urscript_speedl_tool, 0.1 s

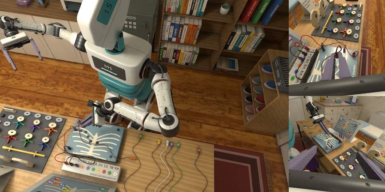R -630 793 710, 50 44 -74, -83 0 -56, 128. L -319 973 423, -70 71 -12, -17 0 99, 11. Base. Camera 1145, 2 84 53, 100 -2 0

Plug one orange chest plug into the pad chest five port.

speedl(in_tool([0.000, 0.000, 0.000, 0.00, 0.00, 0.00]), a=5) # right
rq_move(0) # right
speedl(in_tool([-0.036, 0.074, 0.174, 0.00, 0.00, 0.00]), a=5) # left
rq_move(255) # left
set_base([0.000, 0.000, 0.00])
